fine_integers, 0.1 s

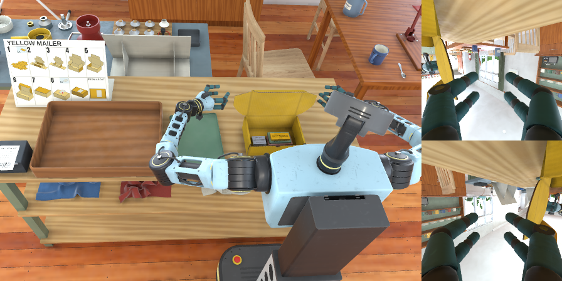R 609 -229 168, 64 75 -18, -76 65 1, 42, tips 19 -29 131, 19 29 131, -19 29 131, -19 -29 131. L 611 229 169, 63 -76 -17, 77 64 0, 42, tips 19 29 131, 19 -29 131, -19 -29 131, -19 29 131. Base. Camera -476 421 1275, 60 -9 -79, -7 -100 7
60863,-22948,16805,-7472,16273,6364,4194,1873,-2898,13081,1857,2916,13083,-1857,2877,13083,-1857,-2907,13115,61124,22852,16931,7566,16210,-6387,4191,1858,2893,13058,1857,-2918,13088,-1857,-2895,13086,-1857,2886,13084,0,0,0

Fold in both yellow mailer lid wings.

60633,-21069,16833,-7548,16255,6437,4184,1873,-2899,13079,1857,2926,13050,-1857,2931,13055,-1857,-2860,13065,60385,20889,16862,7436,16264,-6285,4160,1858,2888,13056,1857,-2861,13080,-1857,-2899,13083,-1857,2877,13081,-9,1,-1
